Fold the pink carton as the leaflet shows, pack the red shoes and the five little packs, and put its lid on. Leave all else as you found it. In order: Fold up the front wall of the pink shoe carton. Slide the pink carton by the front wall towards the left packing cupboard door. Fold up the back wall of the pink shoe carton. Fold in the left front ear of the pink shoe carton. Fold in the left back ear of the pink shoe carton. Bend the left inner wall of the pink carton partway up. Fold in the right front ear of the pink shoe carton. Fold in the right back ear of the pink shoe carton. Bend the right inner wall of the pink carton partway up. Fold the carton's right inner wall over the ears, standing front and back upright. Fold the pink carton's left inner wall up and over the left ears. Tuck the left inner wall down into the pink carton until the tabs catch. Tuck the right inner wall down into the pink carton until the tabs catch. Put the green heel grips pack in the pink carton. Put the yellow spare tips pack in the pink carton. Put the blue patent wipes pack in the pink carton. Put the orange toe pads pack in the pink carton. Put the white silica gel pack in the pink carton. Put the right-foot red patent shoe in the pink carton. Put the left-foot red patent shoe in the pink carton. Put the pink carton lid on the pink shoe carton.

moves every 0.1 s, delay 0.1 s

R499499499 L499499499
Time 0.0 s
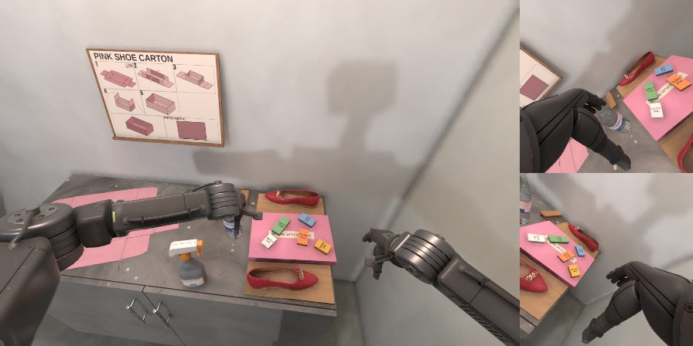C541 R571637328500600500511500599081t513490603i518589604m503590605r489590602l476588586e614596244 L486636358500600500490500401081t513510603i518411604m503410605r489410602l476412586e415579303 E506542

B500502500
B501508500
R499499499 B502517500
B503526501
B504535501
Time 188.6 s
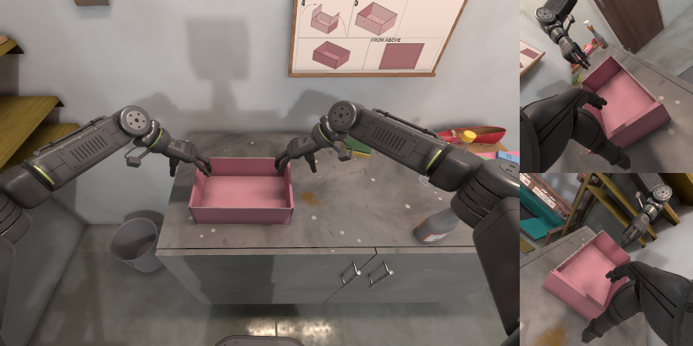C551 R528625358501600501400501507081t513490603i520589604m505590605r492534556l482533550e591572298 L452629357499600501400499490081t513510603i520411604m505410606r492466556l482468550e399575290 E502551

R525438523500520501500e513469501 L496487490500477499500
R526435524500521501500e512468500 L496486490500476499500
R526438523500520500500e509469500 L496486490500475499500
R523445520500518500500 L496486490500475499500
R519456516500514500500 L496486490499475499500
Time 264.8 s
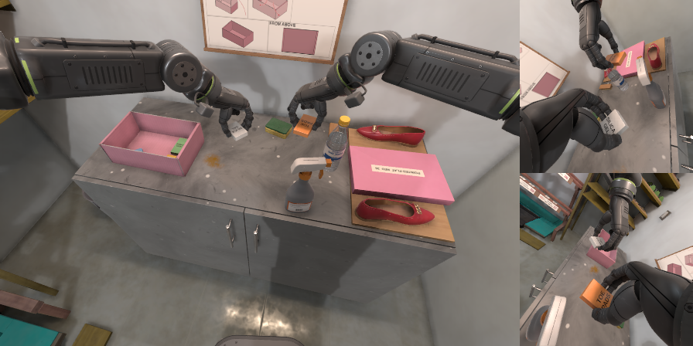C551 R528589362501600500410500544031t512516604i520560606m505559605r491536547l482535543e600542297 L488593361500600500417500445030t514484605i520441605m506441605r491464547l482465543e413530304 E502551

B503505501
B509510504
B515519508
L494501501500500499500t500486497 B520527511
B526534514
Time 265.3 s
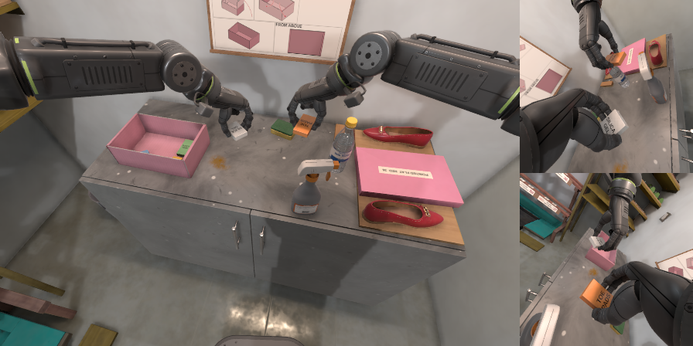C551 R527589362499600501410499544031t512516604i520560606m505559605r491536547l482535543e595543298 L487592362499600500417499445030t514484605i520441605m506441605r491464547l482465543e409531304 E502551

L495500500 B531541516
B535546518
B538550520
B541553521
B542555522
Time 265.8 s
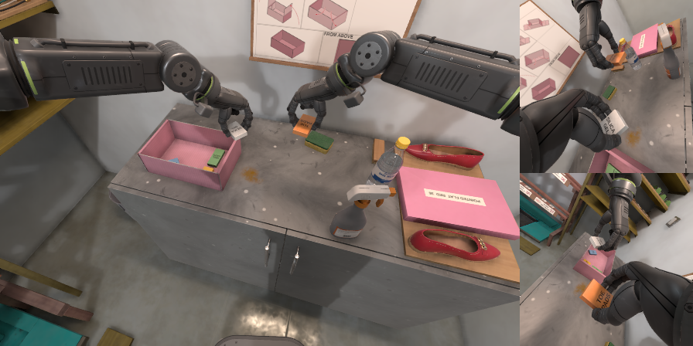C551 R527589362500600500410500544031t512516604i520560606m505559605r491536547l482535543e597542297 L487593361500600500417500445030t513483605i520441605m506441605r491464547l482465543e411531303 E502551

B543556523
B542556523
B542555522
B540553521
B537549520
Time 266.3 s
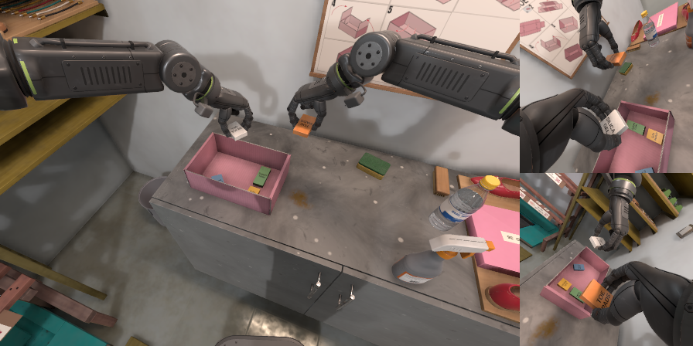C551 R528589361500600500410500544031t512516604i520560606m505559605r491536547l482535543e598542296 L487593361500600500417500445030t513483605i520441605m506441605r491464547l482465543e412530303 E502551

B533543518
B528537515
B524531512
B518524509
B512516506
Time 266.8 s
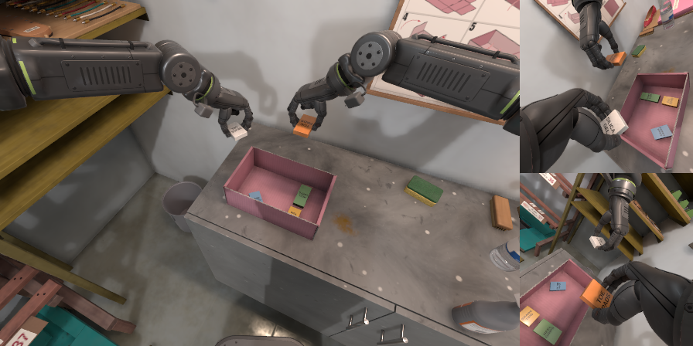C551 R528589361500600500410500544031t512516604i520560606m505559605r491536547l482535543e599542296 L488593361500600500417500445030t513483605i520441605m506441605r491464547l482465543e412530302 E502551

B506507503
hold
hold
hold
hold
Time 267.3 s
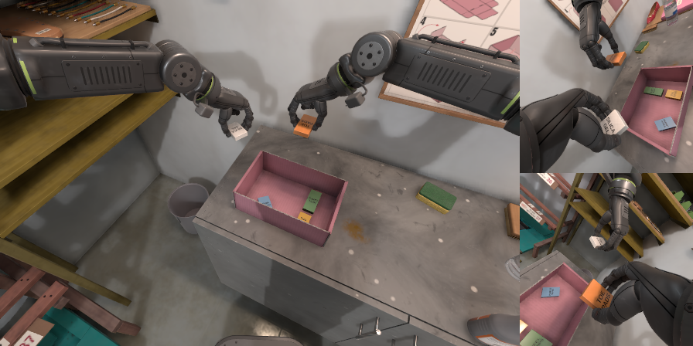C551 R528589361500600500410500544031t512516604i520560606m505559605r491536547l482535543e598542297 L488592361500600500417500445030t513483605i520441605m506441605r491464547l482465543e411530303 E502551

hold
R498505499t502512497i499493498m501495498
R500511498
R501523497
R502535497
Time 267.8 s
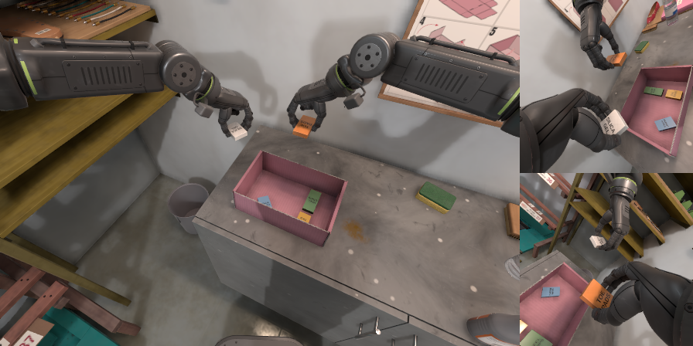C551 R528590361500600500410500544031t513516604i520559605m506559605r491536547l482535543e598543297 L487593361500600500417500445030t513483605i520441605m506441605r491464547l482465543e412531303 E502551

R501550497
R501562497e496528503
R501570497e494531503
R501573496500501500500
R501574496
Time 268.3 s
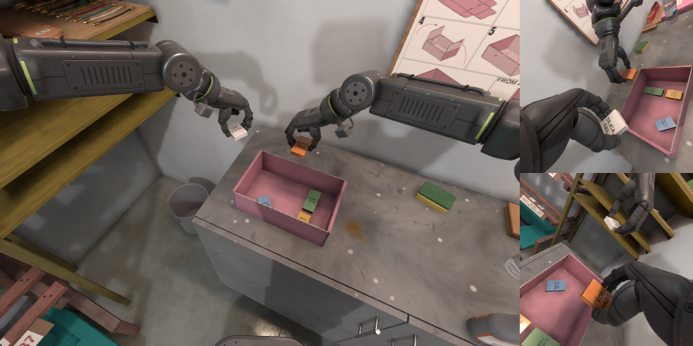C551 R528609361500600500410500544031t513516604i520559605m506559605r491536547l482535543e598551297 L487593361500600500417500445030t513483605i520441605m506441605r491464547l482465543e412531303 E502551

R500574496
R500575497
R500574497e480540502
R500569498e478539501
R500561498
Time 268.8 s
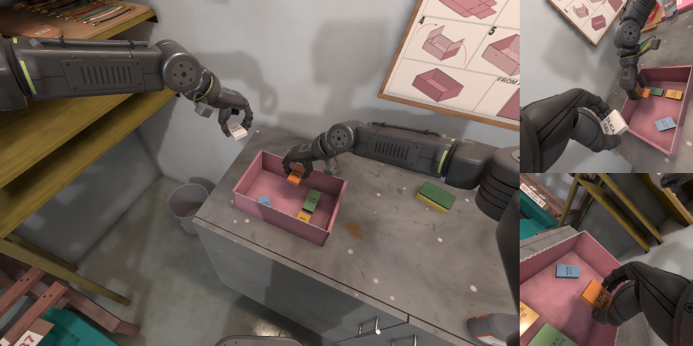C551 R528638360500600499411500545031t513516604i520559605m506559605r491536547l482535543e593567298 L487592361500600500417500445030t513483605i520441605m506441605r491464547l482465543e411530303 E502551

R500549498
R500538498
R500527498
R500520498
R500512499
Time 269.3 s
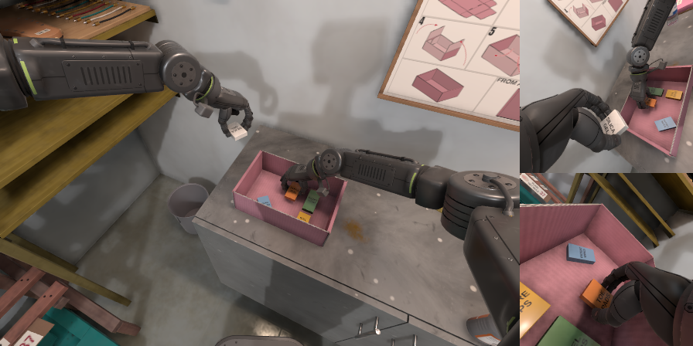C551 R528657360500600500411500545031t513516604i520559605m506559605r491536547l482535543e586578297 L487593361500600500417500445030t513483605i520441605m506441605r491464547l482465543e411531303 E502551

hold
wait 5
R501499499
hold
hold
hold
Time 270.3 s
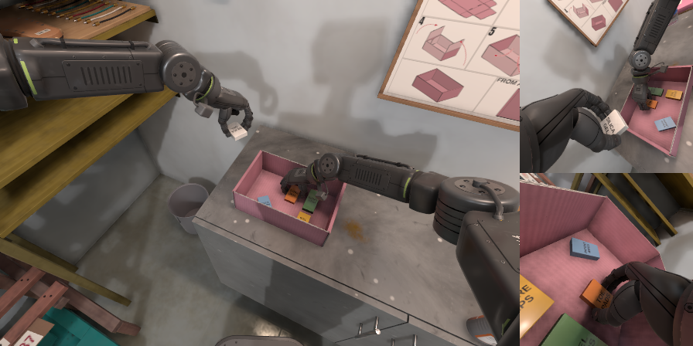C551 R528660360500600500411500545031t513516604i520559605m506559605r491536547l482535543e585581297 L487593361500600500417500445030t513483605i520441605m506441605r491464547l482465543e412531303 E502551

hold
Rt501509499i499496499m499497499
Rt500503500i500499500m500499500
Rt500499500i500501500m500501500
Rt500499500i500501500
Rt500498500i500502500m500502500
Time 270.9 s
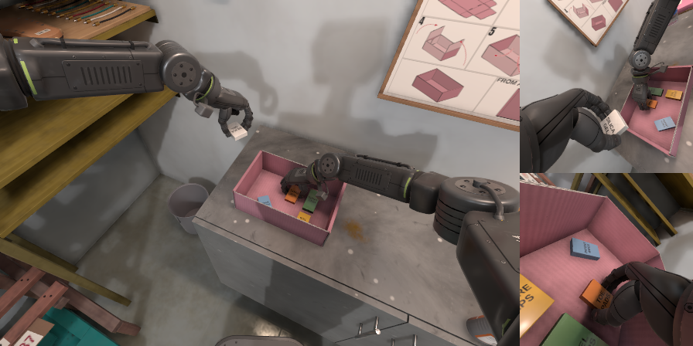C551 R528660360500600500411500545034t513514604i520561605m506560605r491536547l482535543e585581297 L487593361500600500417500445030t513483605i520441605m506441605r491464547l482465543e412531303 E502551

Rt500498500i500503500m500503500
Rt500494500i500508500m500509500r500500501l500500501
Rt500493500i500511500m500511500r500500503l500499503
Rt500495500i500508500r500499503
Rm499506500r500499505l501498504
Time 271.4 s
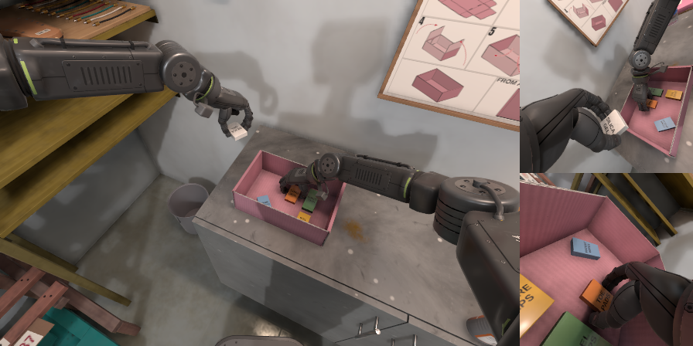C551 R528660360500600500411500545049t513508604i520570605m506569605r491535549l482534545e585581297 L487593361500600500417500445030t513483605i520441605m506441605r491464547l482465543e412531303 E502551

Rm499504500l500500503 Lt502487497i499506499m499507497
Rr500500503
Rl500500501
Rm500499500r500500502l500500501
R500498498m500498500
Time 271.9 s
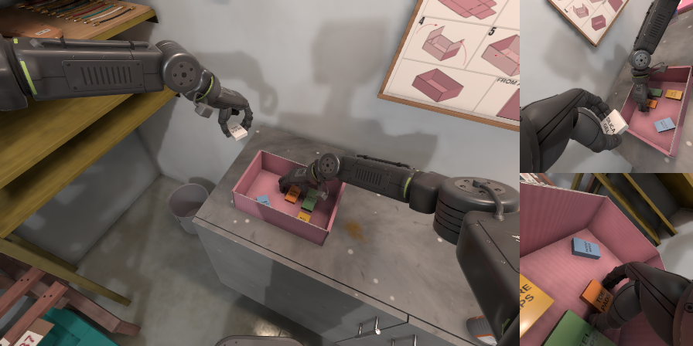C551 R528660360500600500411500545054t513507604i520572605m505574605r491535553l481534548e585581297 L487593361500600500417500445030t514484604i520441606m505442605r491464547l482465543e412531303 E502551

R500494498
R500487498r500499501l501500501 L501500499
R500475499 L504504499t499487497m500506498
R500463499 L508510499
R500449499l500499500e516467505 L517521501
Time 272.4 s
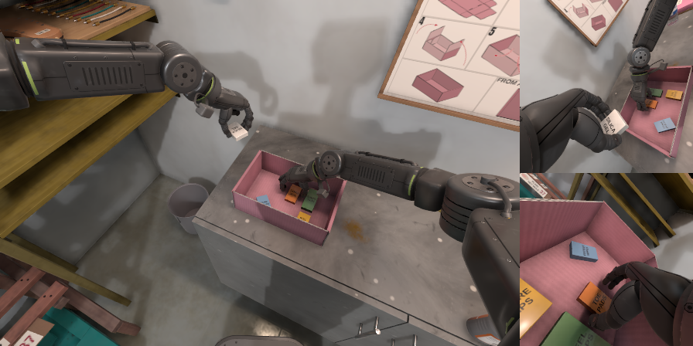C551 R528656360500600500411500545053t513507604i520572605m505572605r491534556l482534549e587579297 L488593361500600500417500445030t514484604i520441606m505442605r491464547l482465543e412531303 E502551

R501440498 L525531502
R506437496l500499500 L535543504
R514440494 L541552504e543526522
R527451490 L546558505e549530521
R537463486 L546561505e552535519
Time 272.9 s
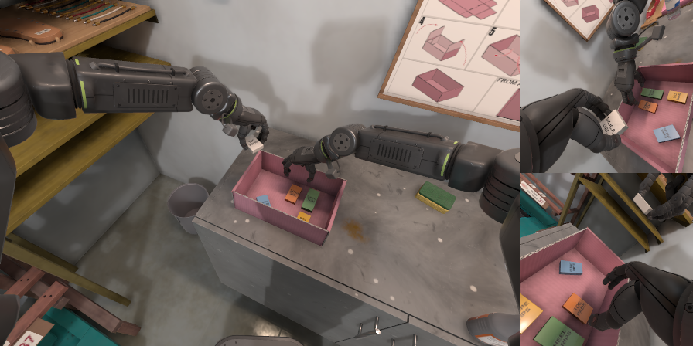C551 R531634360500600501411500545053t513507604i520572605m505572605r491533556l482533550e595565297 L499608363500600499417500445030t513484604i520441605m505441605r491464547l482465543e421536309 E502551

R543477484 L542565504e550541515
R543487484 L535569503e544550509
R535493487 L524573501e534560503
R525496490 L514574500
L506572499
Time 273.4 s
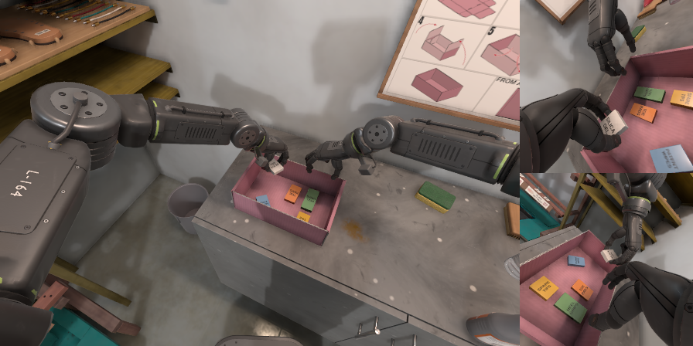C551 R545627355500600500411500545053t513507604i520572605m505572605r491533556l482533550e606560289 L513633365500600499416499445030t513484604i520441605m505441605r491464547l482465543e438552314 E502551

L501565498
R502499498 L499554498
L498542498
L499530498
L499521498
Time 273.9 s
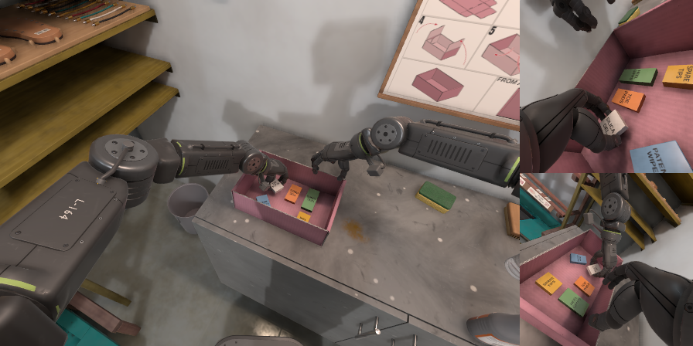C551 R548626354500600500411500545053t513507604i520572605m505572605r491533556l482533550e609559286 L514655365500600499416500445030t513484604i520441605m505441605r491464547l482465543e446572311 E502551

L499512499
L499506498
hold
L499500498
hold
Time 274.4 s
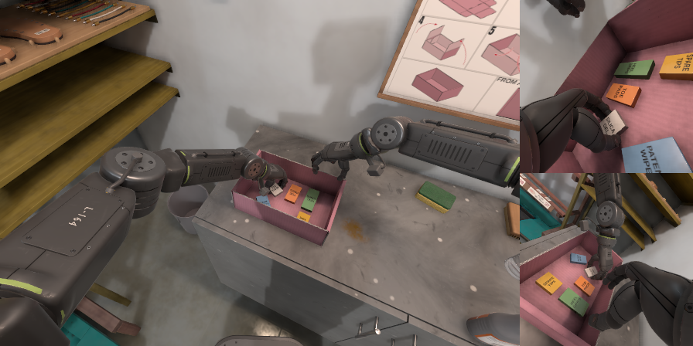C551 R548626354500600500411500545053t513507604i520572605m505572605r491533556l482533550e609559286 L514660365500600500417500445030t513484604i520441605m505441605r491464547l482465543e448577309 E502551

hold
hold
hold
R498499499
L499498498
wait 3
R501498499500502500500 Lt500490498i500504499m500504499
R503496499500504500500 Lt500497500i500501500m500501500
R508494500500509500500 Lt500501500i500499500m500499500
R513491500500514500500 L499498498t500502500i500499500m500499500
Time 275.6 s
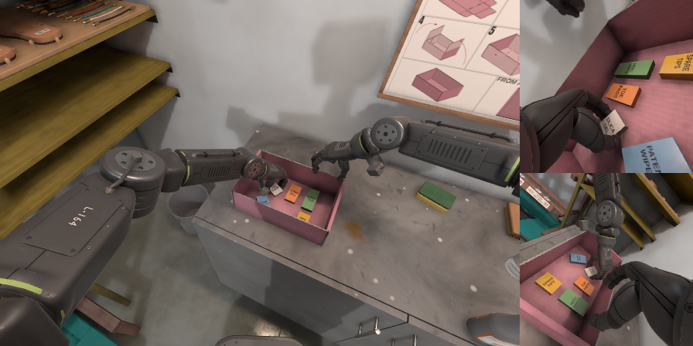C551 R548626354500600500411500546053t513507604i520572605m505572605r491533556l482533550e609559286 L514660365500600500417500445031t513484604i520440606m505441605r491464547l482465543e448577309 E502551

R518488501501519500500 L499493498t500502500i500498500m500498500
R521486501501523500500e512485488 L499487498t500502500i500497500m500498500
R522485501501524500500e512483488 L499474498t500505500i500492500m500493500r500500501l500500501e494478508
R523484501500525500500 L499461498t500508500i500490500m500490500r500500503l500501503
R523484502500525500500 L499446498t500506500m500491500r500501503
